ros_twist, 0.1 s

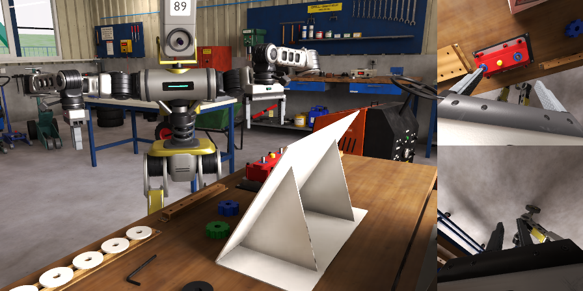R 330 -330 132, 1 0 -100, -89 -45 -1, 28. L 405 269 198, 0 1 -100, 31 -95 0, 110. Base. Camera 1502 28 412, -96 8 -25, 9 100 -2

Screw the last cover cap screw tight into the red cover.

finished: true
